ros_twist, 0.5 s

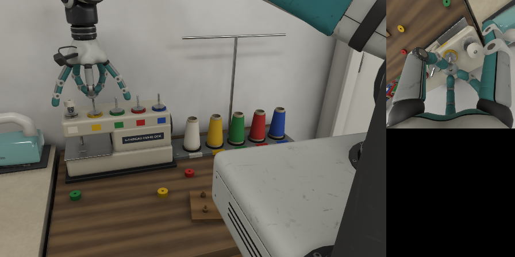R 676 376 234, 0 0 -100, 100 3 0, 27, tips 0 -21 132, 89 -29 145, 13 17 133, -13 17 133, -89 -29 145. Base. Camera -156 340 524, 86 -26 -44, -28 -96 2

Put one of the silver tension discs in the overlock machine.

twist: {linear: {x: -0.001, y: 0.001, z: -0.012}, angular: {x: 0.00, y: 0.00, z: 0.00}}
gripper: {position: 0.012}
thumb: {thumb_x: 0.000, thumb_y: 0.000, thumb_z: 0.000}
index: {index_x: 0.000, index_y: 0.000, index_z: 0.000}
middle: {middle_x: 0.000, middle_y: 0.000, middle_z: 0.000}
ring: {ring_x: 0.000, ring_y: 0.000, ring_z: 0.000}
little: {little_x: 0.000, little_y: 0.000, little_z: 0.000}
cmd_vel: {linear: {x: 0.000, y: 0.000}, angular: {z: 0.000}}
